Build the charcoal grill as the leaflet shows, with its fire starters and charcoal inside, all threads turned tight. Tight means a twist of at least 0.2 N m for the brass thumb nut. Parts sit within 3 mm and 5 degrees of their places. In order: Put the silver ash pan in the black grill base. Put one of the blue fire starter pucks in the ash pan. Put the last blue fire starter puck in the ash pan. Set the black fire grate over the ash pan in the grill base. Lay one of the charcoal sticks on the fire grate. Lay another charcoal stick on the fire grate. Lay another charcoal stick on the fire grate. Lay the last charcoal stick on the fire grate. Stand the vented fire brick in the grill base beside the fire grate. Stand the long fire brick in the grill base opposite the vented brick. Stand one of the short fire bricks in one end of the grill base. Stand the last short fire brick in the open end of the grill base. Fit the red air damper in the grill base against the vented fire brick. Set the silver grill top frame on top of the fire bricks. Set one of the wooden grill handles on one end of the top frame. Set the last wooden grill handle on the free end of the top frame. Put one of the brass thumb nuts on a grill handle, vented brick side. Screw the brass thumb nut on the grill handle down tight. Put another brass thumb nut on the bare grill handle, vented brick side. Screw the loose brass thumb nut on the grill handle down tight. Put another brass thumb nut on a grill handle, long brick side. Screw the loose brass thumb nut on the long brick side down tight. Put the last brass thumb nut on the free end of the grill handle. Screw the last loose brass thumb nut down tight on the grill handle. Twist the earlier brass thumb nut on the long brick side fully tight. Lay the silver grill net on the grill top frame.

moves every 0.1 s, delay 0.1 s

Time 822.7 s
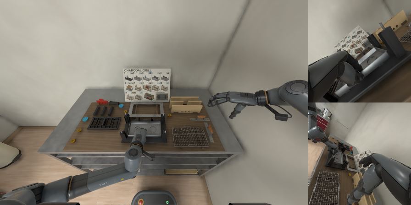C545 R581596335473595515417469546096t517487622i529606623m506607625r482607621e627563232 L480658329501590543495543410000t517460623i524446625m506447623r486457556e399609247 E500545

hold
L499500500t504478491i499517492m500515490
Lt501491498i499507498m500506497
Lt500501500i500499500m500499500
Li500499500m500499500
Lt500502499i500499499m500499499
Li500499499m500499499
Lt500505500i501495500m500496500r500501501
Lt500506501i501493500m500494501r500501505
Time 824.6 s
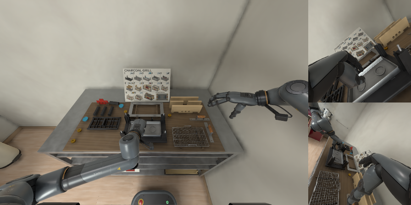C545 R581596335473595515417469546096t517487622i529606623m506607625r482607621e627563232 L480635333502596529493529405013t517468624i525439625m506438625r487460566e396603258 E500545

L492456518483503500500t500513500i501487500m500487500e500480534
L479472522485501500500t500517500i502484500m500483500
L464491526488498501500i501488500
L454504524492496500500
L450509520495496500500
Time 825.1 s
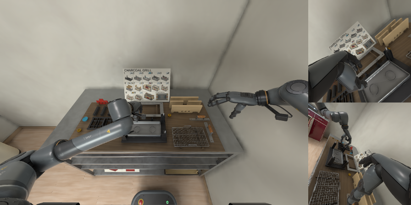C545 R581596335473595515417469546096t517487622i529606623m506607625r482607621e627563232 L468620344502600503491503400049t517486624i527420625m506420625r487460566e391593266 E500545

L448511515498495500500
L448511512500495501500
L449511511500495501500
L449511511500495501500e484485481
L448511511500495500500
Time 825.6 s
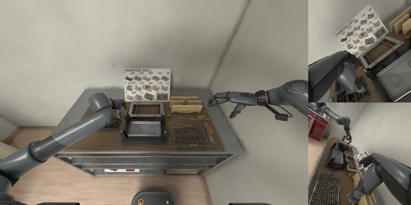C545 R581596335473595515417469546096t517487622i529606623m506607625r482607621e627563232 L441626351502600500499500400052t517487624i527419625m506419625r487460566e382586255 E500545

L448510511500495500500
L448510511500495501500
L448511511500495501500
L449511511500495501500
L449510511501495501500
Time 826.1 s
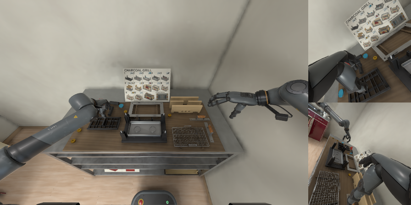C545 R581596335473595515417469546096t517487622i529606623m506607625r482607621e627563232 L413632356501600499508499400052t517488624i527419625m506419625r487460566e378581248 E500545

L448511511501495501500
L448511510500495501500
L448510511500495501500
L449510511500495501500e500495506
L449511511500495500500
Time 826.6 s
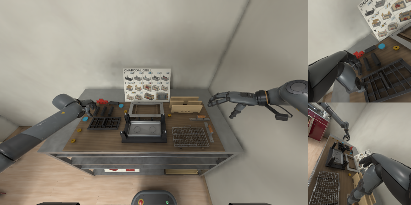C545 R581596335473595515417469546096t517487622i529606623m506607625r482607621e627563232 L385637361500600500517500401052t517488624i527419625m506419625r487460566e377578249 E500545

L449512511500495501500
L456522509500495501500
L465531508501495501500
L480532505501496501500
L493527502500497501500
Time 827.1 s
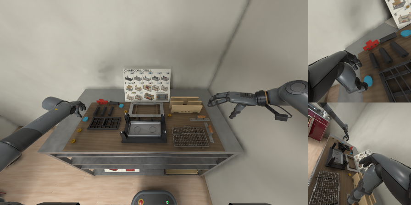C545 R581596335473595515417469546096t517487622i529606623m506607625r482607621e627564232 L362649365500600500526500403052t517488624i527419625m506419625r487460566e381583256 E500545

L499515500
hold
hold
hold
L500501500
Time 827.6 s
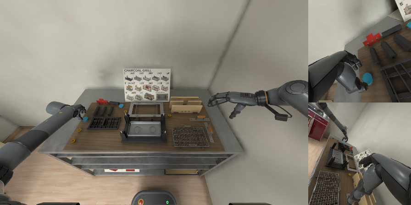C545 R581597335473595515417469546096t517487622i529606623m506607625r482607621e627563232 L361654366499600499528500404052t517488624i527419625m506419625r487460566e382585257 E500545

hold
hold
hold
L501507499
L501516498
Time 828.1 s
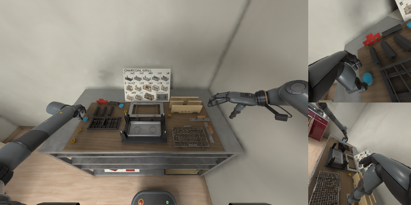C545 R581597335473595515417469546096t517487622i529606623m506607625r482607621e627563232 L361655366499600500528500404052t517488624i527419625m506419625r487460566e383586257 E500545

L500521498499499500500
L500519499
L500514500
L501509500
hold
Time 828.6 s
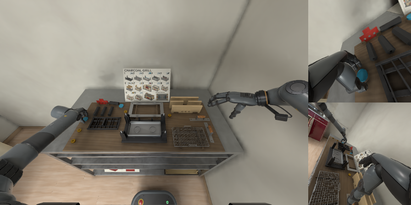C545 R581597335473595515417469546096t517487622i529606623m506607625r482607621e627563232 L361664365499600498529499404052t517488624i527419625m506419625r487460566e386590258 E500545

hold
hold
Lt500494500i500505500m500505500
hold
Li500505500m500505500
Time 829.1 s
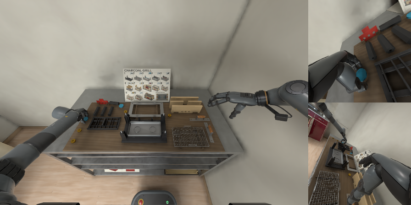C545 R581597335473595515417469546096t517487622i529606623m506607625r482607621e627563232 L361665365499600499529499404045t517484624i526423625m506422625r487460566e386590258 E500545

Lt500496500i500505500m500505500
Lt500496500i500505500m500505500
Lt500496500i500505500m500505500
Lt500499500i500502500m500505500
Lt500501500i500499500m500505500
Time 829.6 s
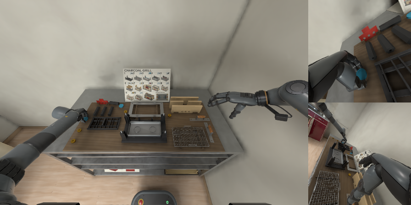C545 R581597335473595515417469546096t517487622i529606623m506607625r482607621e627563232 L361665365499600499529499404036t517481624i526428625m506429625r487460566e386590258 E500545

Lt500495499i500502499m500501499
Lt501490498i500504499m500502499r500500498
Lt501491499m500501499r500500497
Lm500503499
Lt500492499i500504500r500500497
L500500500r500500497
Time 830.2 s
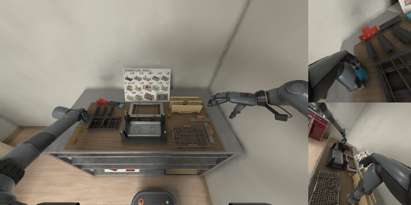C545 R581597335473595515417469546096t517487622i529606623m506607625r482607621e627563232 L361665365499600499529499404034t517479624i526428624m506429625r487460564e386590258 E500545

hold
Lr500500497
hold
hold
Lt501492499m500504499r500499498
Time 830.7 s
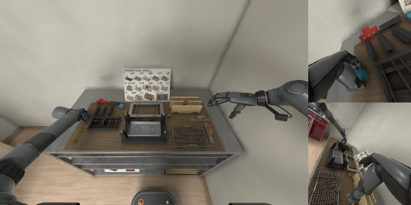C545 R581597335473595515417469546096t517487622i529606623m506607625r482607621e627563232 L361665365499600499529499404034t516479624i526428625m506429625r487459558e386590259 E500545

hold
hold
Li500505499r500499499
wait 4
Lt501491498r500499499
hold
hold
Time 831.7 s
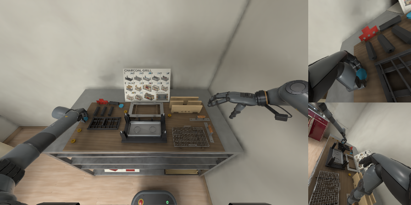C545 R581597335473595515417469546096t517487622i529606623m506607625r482607621e627563232 L361665365499600499529499404034t517479624i526429625m506429625r486457557e386590259 E500545

L504485499500499500500t501490499
L510471497500498500500
L524467494501497500500i500506499m500505499
L539472490500497500500t501489498
L548478489500497500500e494497485
